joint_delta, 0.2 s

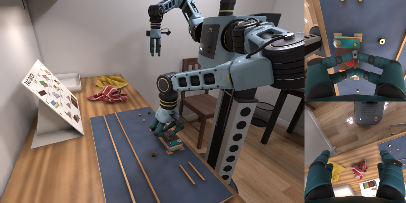R joints -15 136 29 129 -50 69 139, 353 -210 294, 0 0 -100, 0 100 0, 112, tips 19 -66 131, 19 66 131, -19 66 131, -19 -66 131. L joints 72 79 -99 125 -109 70 69, 352 305 51, 0 0 -100, 94 35 0, 7, tips 19 11 109, 19 -12 108, -19 -6 107, -19 6 107. Torso joints 724. Base. Camera 454 801 440, -8 -90 -43, -100 8 2

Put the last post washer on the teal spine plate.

L496517498500500492484493t500496497i500507495m500503498r500496498
